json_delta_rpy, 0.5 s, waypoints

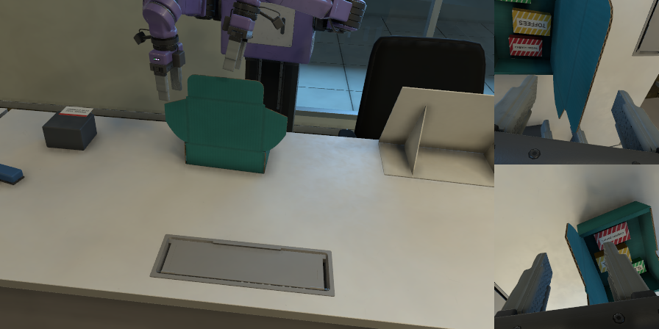R 650 -162 974, -4 3 -100, -99 15 4, 59. L 622 3 1057, 30 -16 -94, 95 6 30, 85. Base. Camera 1714 274 1483, -82 -16 -55, -22 97 4

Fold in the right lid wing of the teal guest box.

{"right": {"position": {"x": -2.4, "y": 0.7, "z": -46.5}, "rotation": {"roll": 0.5, "pitch": -0.5, "yaw": -0.5}, "grip": 0.32}, "left": {"position": {"x": 17.4, "y": -10.1, "z": -55.6}, "rotation": {"roll": 0.0, "pitch": -0.5, "yaw": 0.1}, "grip": 0.48}}
